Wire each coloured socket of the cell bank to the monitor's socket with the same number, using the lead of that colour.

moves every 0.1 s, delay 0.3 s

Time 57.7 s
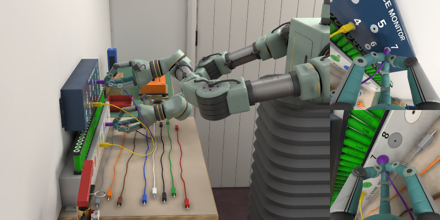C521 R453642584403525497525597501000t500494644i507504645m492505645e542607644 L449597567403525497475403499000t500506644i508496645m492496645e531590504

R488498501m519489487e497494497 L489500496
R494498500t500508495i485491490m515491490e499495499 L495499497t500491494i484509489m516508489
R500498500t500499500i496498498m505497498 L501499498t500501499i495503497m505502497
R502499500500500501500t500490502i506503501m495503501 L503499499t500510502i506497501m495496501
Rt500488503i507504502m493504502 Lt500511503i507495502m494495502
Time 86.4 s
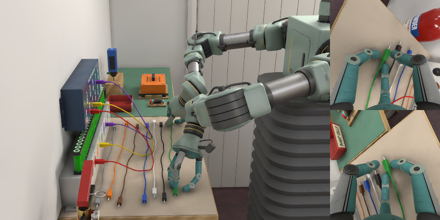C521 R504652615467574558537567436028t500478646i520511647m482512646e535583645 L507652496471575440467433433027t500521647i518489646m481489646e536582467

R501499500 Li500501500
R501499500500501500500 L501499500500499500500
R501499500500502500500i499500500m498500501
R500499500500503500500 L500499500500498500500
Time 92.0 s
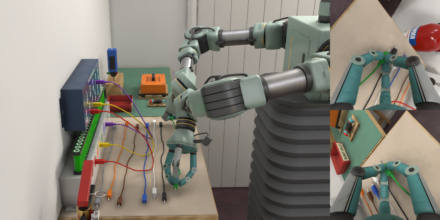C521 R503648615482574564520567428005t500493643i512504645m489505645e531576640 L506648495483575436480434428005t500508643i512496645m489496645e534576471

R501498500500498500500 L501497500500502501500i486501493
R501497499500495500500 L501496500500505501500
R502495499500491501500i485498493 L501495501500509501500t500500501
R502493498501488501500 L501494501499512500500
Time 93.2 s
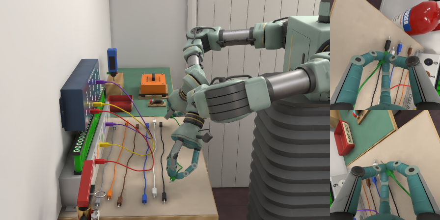C521 R502643611459573555543568441005t500493643i512505645m489505645e534579645 L503641499461574445458433439006t500508643i512496645m489496645e536575465

R487479466501477501500 L479445536500522502500
R488479464501477501500 L481445537500522502500
R490479462501477502500 L482445538499522502500
R491480461500477502500i484498492e498506494 L483446538499521501500m514502493e495492514
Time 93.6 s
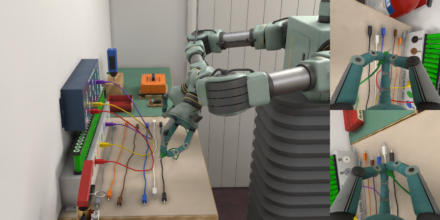C521 R497637601446573542557569455005t500493644i512505645m489505645e534581645 L496626510447573457444432453006t500508643i512496645m489496645e534570467

R492480461500477501500e498508491 L484446540499521501500
R492481460500477501500e497506490 L484447541500522501500
R491482459501477501500t500500499e497507490 L484448542500522501500
R490483457501477502500i485499492 L482449543500523501500i485501492
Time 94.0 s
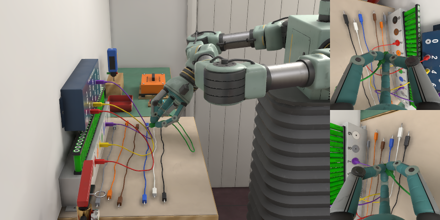C521 R492631588435571527566570472005t500493644i512505645m489505645e533582642 L489608522437572471435431468006t500508644i512496645m489496645e533565471

R486486456501477501500t501500500 L480452544499523502500t500501500
R481492455500476501500m514498493 L476457544499523502500
R470502458500478501500 L469471541499520502500
R459512464500482501500i484498492 L462486535500517501500
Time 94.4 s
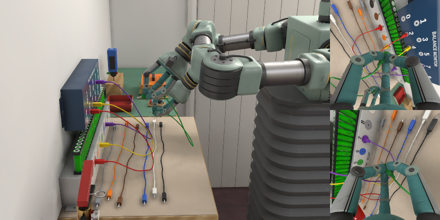C521 R489626574430571510570571490005t500493643i512505645m489505645e532584637 L483591537431572487430430485006t500508644i512496645m489496645e531564478

R450523474500488501500m515497492 L457507523500511501500
R447529484 L456521512500506501500i485501493
R449531492t500504498i488495494m512495494 L460529505
R455528496 L465528502
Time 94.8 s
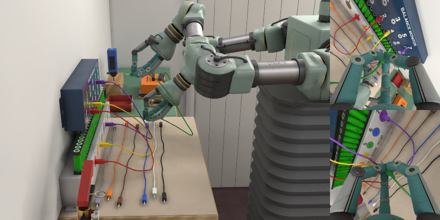C521 R478627560429570494570571507005t500493643i512505645m489505645e531587632 L472582551430571502429430502006t500508643i512496645m489496645e529570488

R465523498m512495494 L473523501
R474516498t500504498 L480517500
R485510499i487496493 L489510500
R493504500
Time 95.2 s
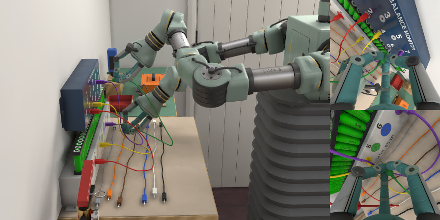C521 R460638556429570491570571509005t500494643i512504645m489504645e530592626 L457592553430571504429429504006t500509643i512496645m489496645e529577493

hold
hold
hold
hold
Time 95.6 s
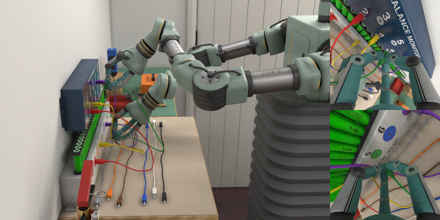C521 R456641556429570491570571509004t500494643i512504645m489504645e530593624 L453595553429570504430429504006t500509643i512496645m489496645e529578494

Lm514503493
L502499499
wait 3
R498499499500500501500 L498498499500501499500
R494499498500501502500 L494499499
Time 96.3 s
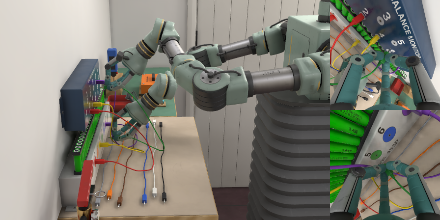C521 R456641556429570491569571509004t500494643i512504645m489504645e530593624 L454595553429570504430429504006t500509643i512496645m489496645e529578494

R491499498 L492499499500501499500
R491499498500502502500 L492499499500501499500
R492498499 L493498499
R494498499 L494498499
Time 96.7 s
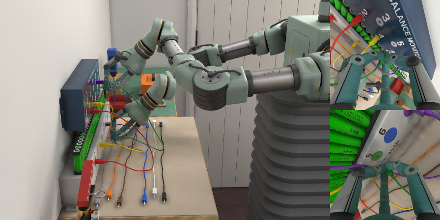C521 R454641556428569492569572508004t500494643i512504645m489504645e530593622 L452595553430571505429430505006t500509643i512496645m489496645e529578494

R495498499 L494498499
R495498500 L495498500
L497498500
hold
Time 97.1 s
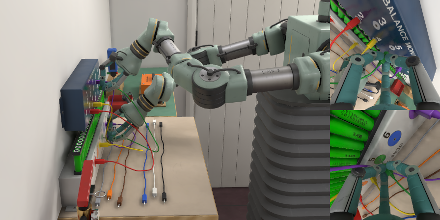C521 R451641556427568492568573508004t500494643i512504645m489504645e530593621 L449595552430572505428430505006t500509643i512496645m489496645e529577495

hold
hold
hold
hold
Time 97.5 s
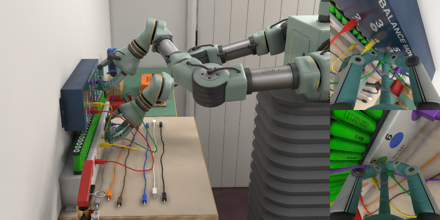C521 R450641556427568492568573508004t500494643i512504645m489504645e530592620 L448595553430572505429430505006t500509643i512496645m489496645e529576496

R499499499 L500499499
R498499499t500507496i482493490m517492490 L499499499t500496498i480503489m519505489
R496499500t500508496i481492489m518492489 L497499499t500495498i479503488m520506488
R495499500 L496499499i478503488
R494499500t500508496m518491489 L494499498
